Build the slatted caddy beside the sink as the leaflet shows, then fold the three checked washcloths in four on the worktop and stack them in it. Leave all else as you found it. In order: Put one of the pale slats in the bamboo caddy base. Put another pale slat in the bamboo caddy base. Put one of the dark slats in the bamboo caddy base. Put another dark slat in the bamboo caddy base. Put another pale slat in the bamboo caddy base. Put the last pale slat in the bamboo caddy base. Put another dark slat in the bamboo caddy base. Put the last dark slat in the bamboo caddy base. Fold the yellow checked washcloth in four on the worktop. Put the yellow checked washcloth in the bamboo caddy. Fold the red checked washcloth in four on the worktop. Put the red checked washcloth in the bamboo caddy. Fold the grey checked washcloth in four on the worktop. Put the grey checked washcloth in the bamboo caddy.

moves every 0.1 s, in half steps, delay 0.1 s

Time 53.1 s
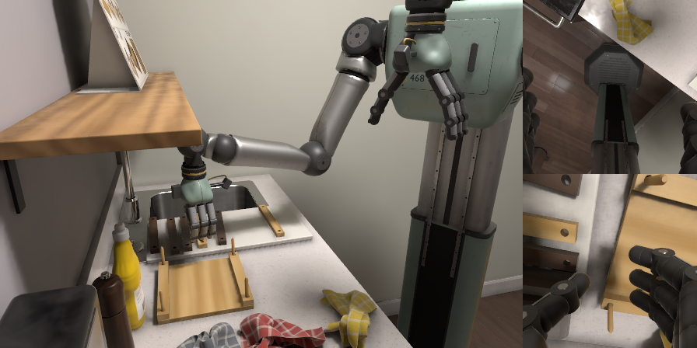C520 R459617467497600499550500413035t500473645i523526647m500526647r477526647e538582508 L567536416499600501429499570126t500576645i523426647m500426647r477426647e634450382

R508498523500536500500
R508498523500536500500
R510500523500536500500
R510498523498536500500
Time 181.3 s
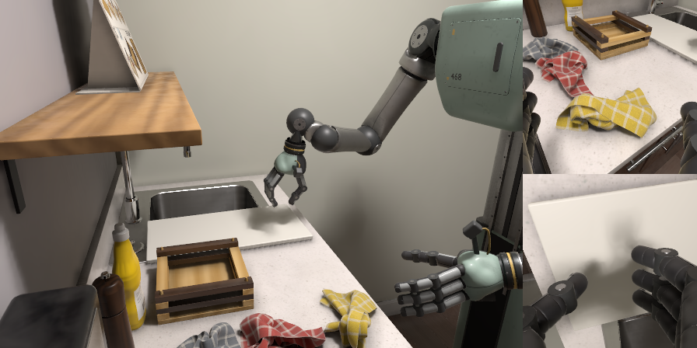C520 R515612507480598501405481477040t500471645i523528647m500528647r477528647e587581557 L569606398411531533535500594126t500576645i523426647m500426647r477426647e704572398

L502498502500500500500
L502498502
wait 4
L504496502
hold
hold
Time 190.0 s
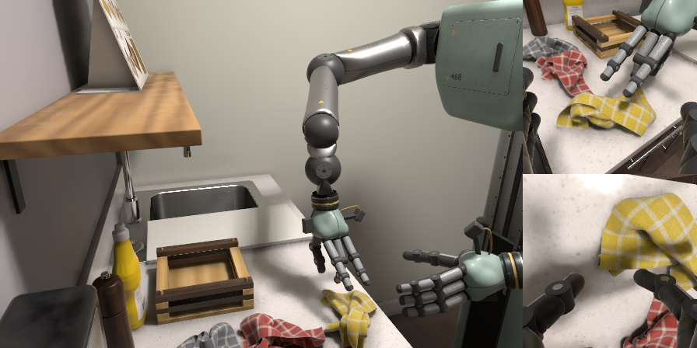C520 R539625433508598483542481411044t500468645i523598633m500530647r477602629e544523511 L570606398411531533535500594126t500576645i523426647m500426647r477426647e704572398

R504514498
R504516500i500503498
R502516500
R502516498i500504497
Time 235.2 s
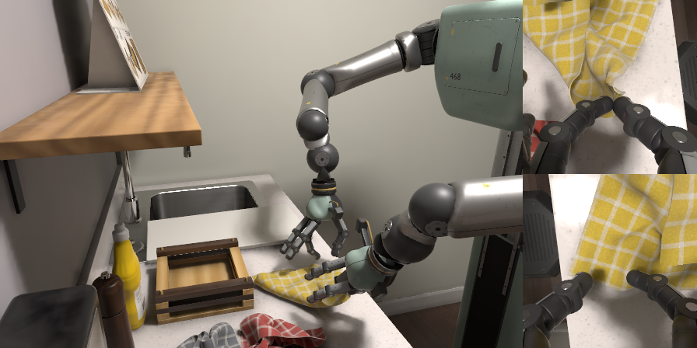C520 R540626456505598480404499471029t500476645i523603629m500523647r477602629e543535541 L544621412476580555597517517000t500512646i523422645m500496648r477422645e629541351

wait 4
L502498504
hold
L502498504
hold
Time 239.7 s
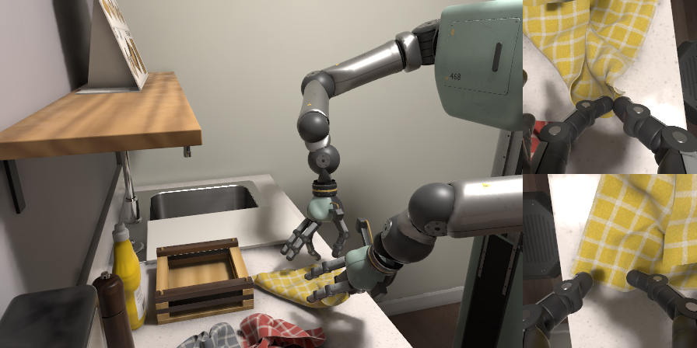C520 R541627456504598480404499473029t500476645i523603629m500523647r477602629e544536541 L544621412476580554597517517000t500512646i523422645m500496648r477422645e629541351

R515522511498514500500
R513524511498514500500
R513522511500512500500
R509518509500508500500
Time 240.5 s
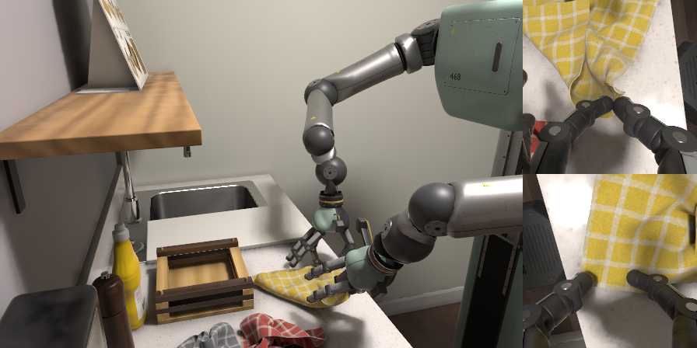C520 R544636459502598479401499487029t500476645i523603629m500523647r477602629e547542544 L544621412476580554597517517000t500512646i523422645m500496648r477422645e629541351

R502506500
hold
hold
hold
Rt500499501
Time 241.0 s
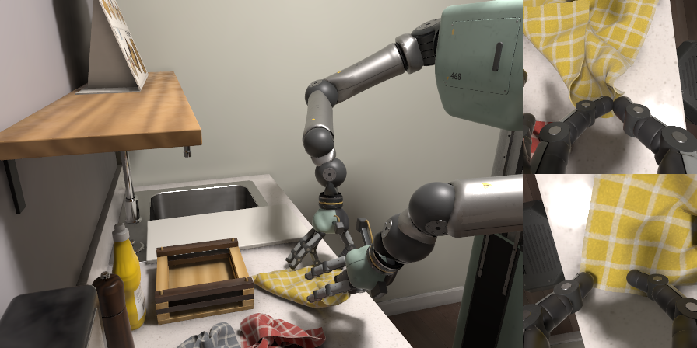C520 R544637459502598479401499487029t500476644i523603629m500523647r477602629e547543544 L544621413476580554597517517000t500512646i523422645m500496648r477422645e629541351

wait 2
Rt500499501
hold
Rt500501500m500498500
R502506502500500500500t500504500m500495500
hold
R502504502500500500500t500504500m500495500
Rt500504500m500495500
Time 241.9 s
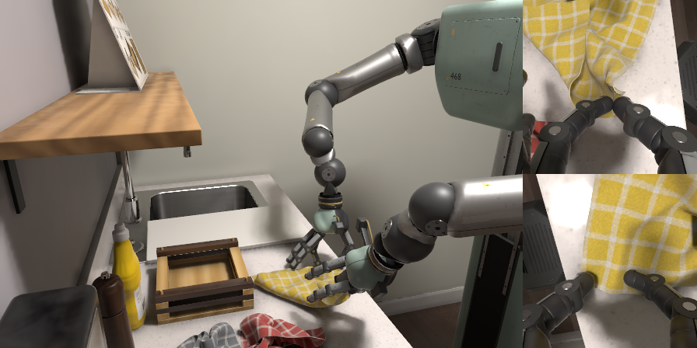C520 R545637459503598479401500486024t500477645i523603629m500519646r477602629e547543543 L544621413476580554597518517000t500512646i523422645m500496648r477422645e629541351

Rt500505500m500495500
Rm500495500
Rt500505500m500495500
Rt500505500m500495500
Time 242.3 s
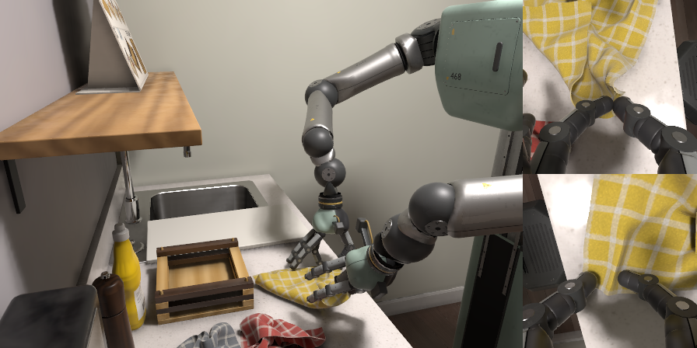C520 R545637459504598480401501486017t500479645i523603629m500514647r477602629e547543543 L544621412476580554597517517000t500512646i523422645m500496648r477422645e629541351

Rt500505500m500495500
Rt500505500m500495500
Rt500506500m500495500
Rm500495500
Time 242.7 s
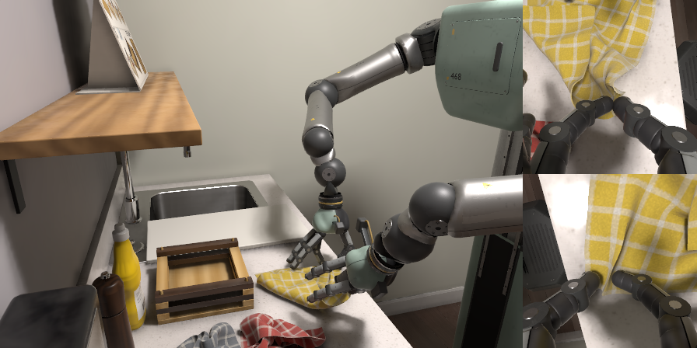C520 R545637459504598479401501486008t500482645i523603629m500508647r477602629e547543543 L544621413476580554597518517000t500512646i523422645m500496648r477422645e629541351

Rt500506500m500495500
Rt500506500m500495500
Rt500507499m500495499
Rt500507499m500496499
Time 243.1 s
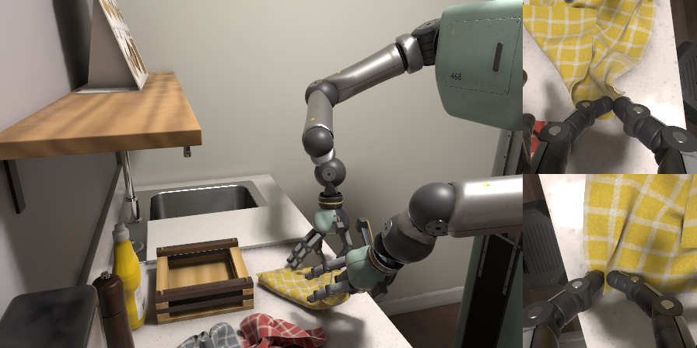C520 R545636459504598479401501486001t500485646i523603629m500504647r477602629e547542543 L544621413476580554597518517000t500512646i523422645m500496648r477422645e629541351

Rt500508499
Rt500504498m500496498
Rt500515493i500496503m500479489r500497503
Rt500525487i500494505m500466477r500494505
Rt500531482i500494505m500459468r500494505
Ri500494505m500460469r500494505
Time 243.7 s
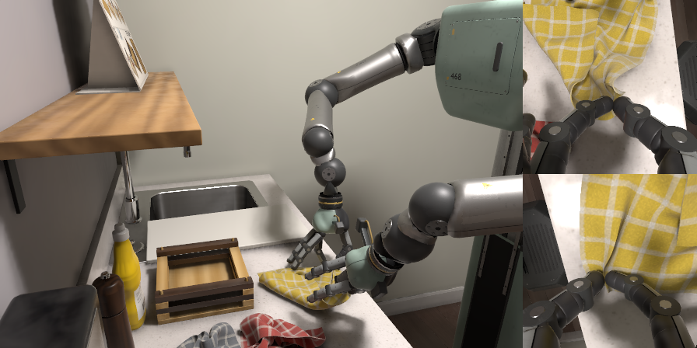C520 R545636459504598479401501486000t500486646i523600631m500503647r477600632e547542543 L544621413476580554597517517000t500512646i523422645m500496648r477422645e629541351

Ri500494505r500494505
Ri500493505r500493505
Ri500493504r500494504
Ri500493504
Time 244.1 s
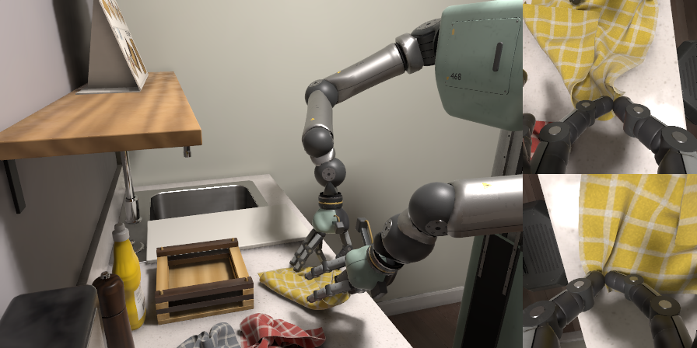C520 R545636459503598479401501486000t500486646i523591638m500503647r477591639e547542543 L544621413476580554597518517000t500512646i523422645m500496648r477422645e629541351

Rt500530483i500493504r500495503
Ri500493504r500495503
Ri500493504
Ri500494503r500497502
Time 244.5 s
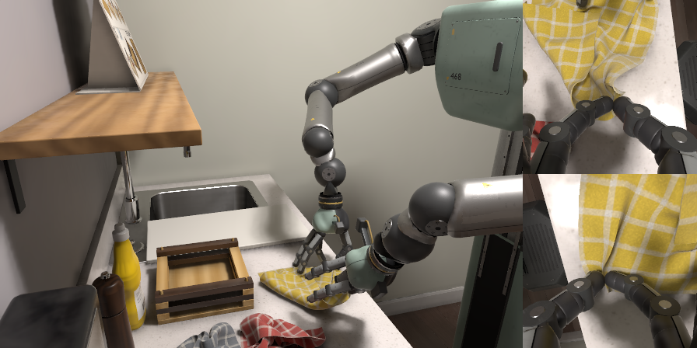C520 R545636459503598479401501486000t500486646i523583643m500503647r477586642e547542543 L544621413476580554597518517000t500512646i523422645m500496648r477422645e629541351

Rr500498501
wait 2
R500502504r500499500
R500500504 L500496502
R500492504500500500500r500498501 L500494502
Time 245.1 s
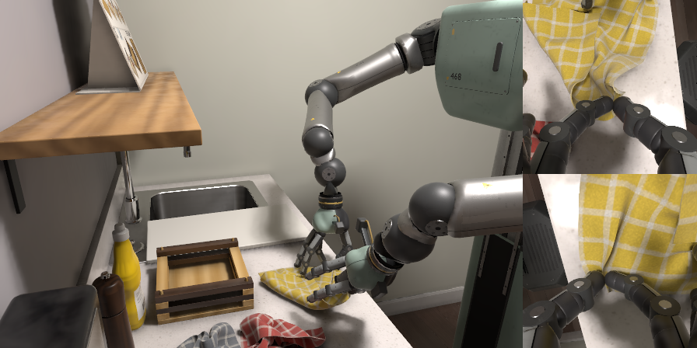C520 R545636459503598479401501486000t500486646i523578645m500503647r477583643e547542543 L544621413476580554597517517000t500512646i523422645m500496648r477422645e629541351

R499484506i500499500r500497501 L502492504
R501474506498500502500t500528485m500463473r500497501 L503488506
R503468508496498502500t500523489i500497501m500470481r500496502 L505484507
R503462514496496504500t500517493i500497501m500478488r500495502e492478523 L509478509498498502500
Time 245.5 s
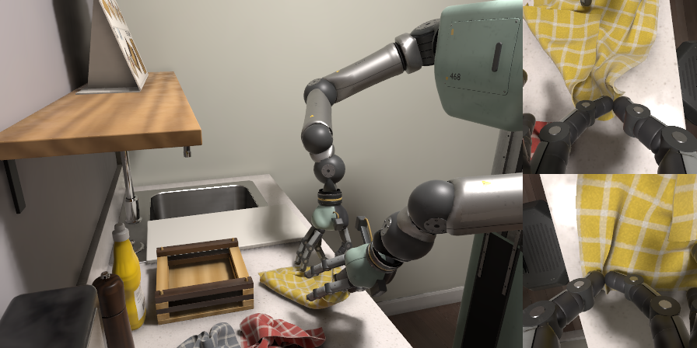C520 R544634459503598479401500486000t500486646i523577645m500503647r477579644e546541545 L544620413476580555597517517000t500512646i523422645m500496648r477422645e629541351

R502460518494494503500t500516493i500499501r500497501 L511472513
R502456522492492505500i500501500m500478488r500499500 L513468517496498504500
R502454524492492505500r500501499 L512464519496498504500
R504454524492492505500r500502499 L512462519498498504500
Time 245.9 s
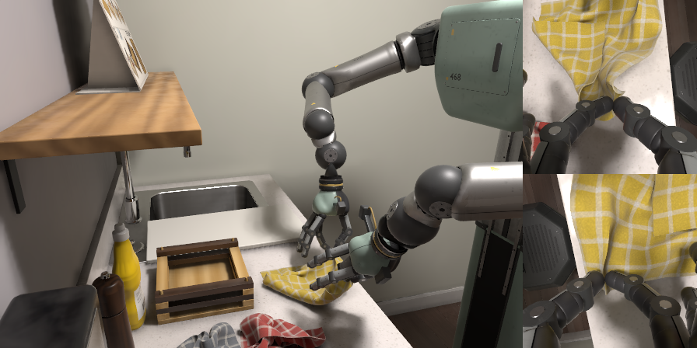C520 R544625462501597474402496482000t500486646i523576646m500503647r477575646e545537552 L546615415474581553597519518000t500512646i523422645m500496648r477422645e631539349

R504454522490492505500 L512462519498498504500
R502454522489492507500i500501499 L514464519498496504500
R502454524491492507500 L514462519498496504500
R502454524492492505500e506474543 L514462519498498504500
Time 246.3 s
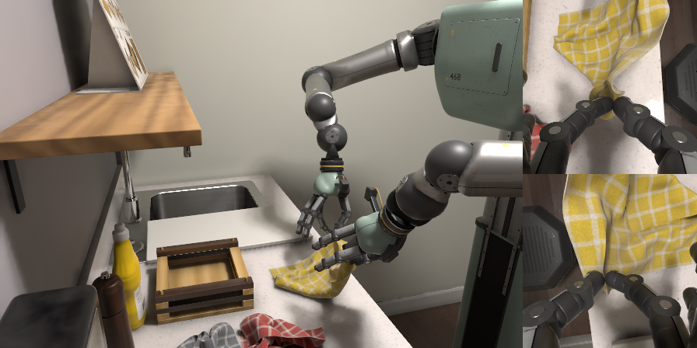C520 R545614468498594467403490476000t500486646i523577645m500503647r477577645e546532565 L548606419470581550595523520000t500512646i523422645m500496648r477422645e634536347

R502452524490492505500e508472545 L513462517496498504500
R504454524490492505500 L513464517
R504454524492490505500 L512464519498498504500e496484496
R502454522492490505500 L514462519498498504500
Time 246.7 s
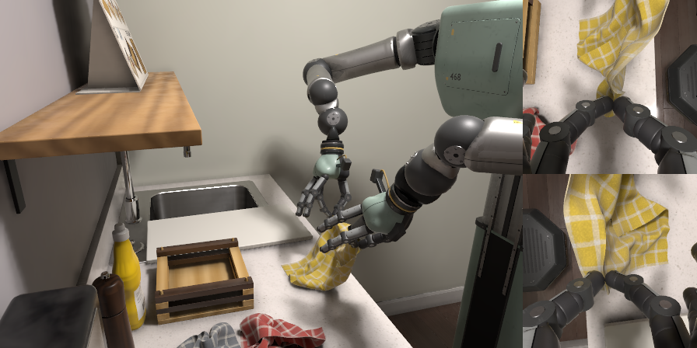C520 R545605472496592461405484472000t500486646i523577645m500503647r477577645e548528573 L550599422468582548595525520000t500512646i523422645m500496648r477422645e635534346

R502454522489492507500 L515464517498498504500
R504454522489492507500 L515464517496498504500
R504452524492492505500 L515462517496496504500
R502452524492492505500 L513462517
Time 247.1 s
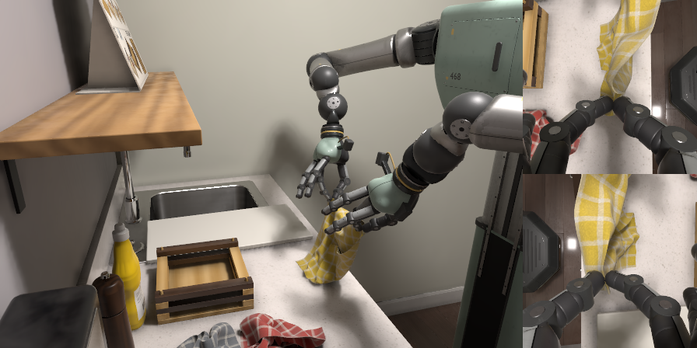C520 R545595476495589454408478467000t500486646i523577645m500503647r477577645e552523583 L553591426465582545593528521000t500512646i523422645m500496648r477422645e635531345

R502454522490492505500 L513462517498498504500
R502454520490490505500 L513462517498498504500
R502454522491490507500 L515464517496498504500
R502458520492492505500 L513468515
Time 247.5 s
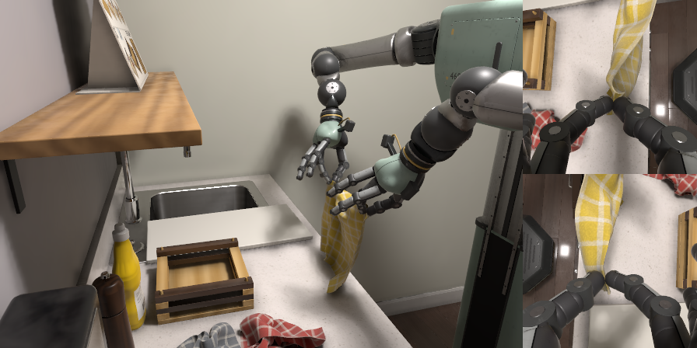C520 R545585481494585447411471463000t500486646i523577645m500503647r477577645e557519592 L555583429461582543592531523000t500512646i523422645m500496648r477422645e633529345

R503466516492494503500 L511472513498498502500
R503476512494496503500 L507478511
R503484508 L505486507500498502500
hold
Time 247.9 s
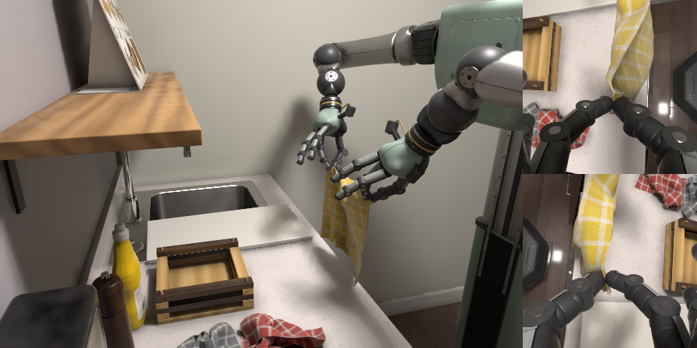C520 R545578484494582443414466461000t500486646i523577645m500503647r477577645e562516599 L557577432459582541591533524000t500512646i523422645m500496648r477422645e631527345

R502496500
hold
hold
hold
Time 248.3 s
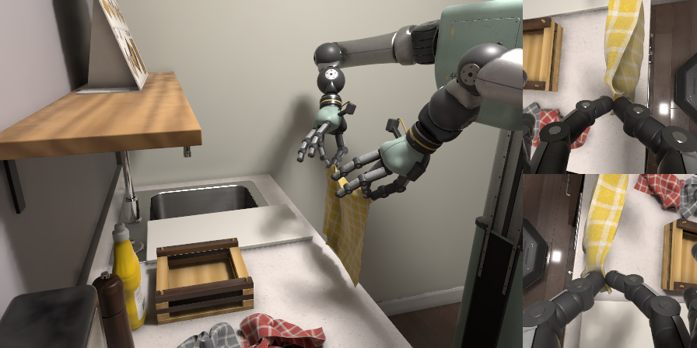C520 R545577485494581442414466461000t500486646i523577645m500503647r477577645e563516599 L557576432459581541591534524000t500512646i523422645m500496648r477422645e631527345

hold
hold
L504498500
hold
